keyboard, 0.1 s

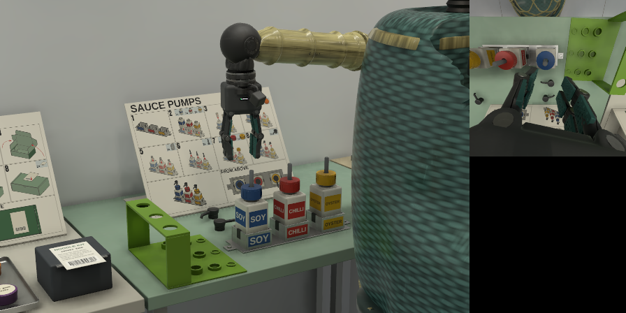R 10 447 1644, 0 100 0, -97 0 -22, 47. Camera 660, 0 27 96, 100 1 0

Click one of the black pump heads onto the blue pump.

> a4 f7 w5 q8 x2
